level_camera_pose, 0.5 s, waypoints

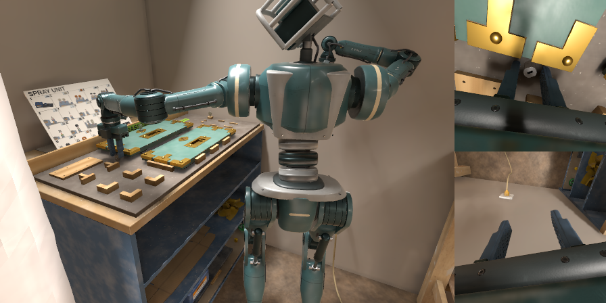R 429 233 1221, 0 100 0, -99 0 12, 60. L -439 418 979, 0 100 -1, 91 0 -41, 31. Base. Camera 461, 0 39 92, 100 1 0
R607558555500600500401500512060 L390605495500600499591500459031 B500500500

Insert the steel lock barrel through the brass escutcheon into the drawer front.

L390605495500600499591500459000
